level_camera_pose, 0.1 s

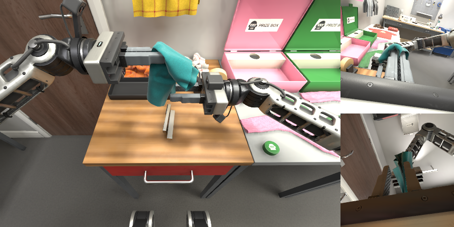R 11 273 282, -100 0 0, 0 1 -100, 26. L -22 163 270, 100 0 0, 0 0 -100, 3. Base. Head 0 52. Camera 1248, 0 79 62, 100 0 0
R503568320400500500500501400026 L494541317600500500500500400003 B500500500 E500500

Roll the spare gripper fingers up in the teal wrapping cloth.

L495541317600500500500500400004
